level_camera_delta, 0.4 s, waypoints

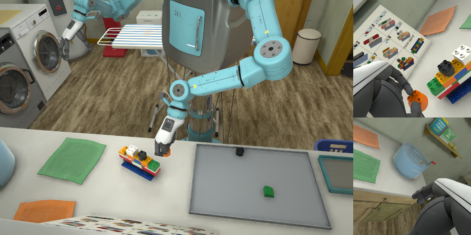R -457 512 993, 0 100 0, -73 0 -68, 96, tips 15 -12 123, 21 106 124, 4 106 125. L -65 669 552, 0 100 0, 49 0 87, 8, tips 18 -30 107, 18 -62 108, 7 -45 63. Base. Camera 794, -3 68 73, 100 5 0

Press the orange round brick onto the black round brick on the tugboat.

R500500500500500500500 L420499511500509500492t500498499i501505498m500500500 B500500500
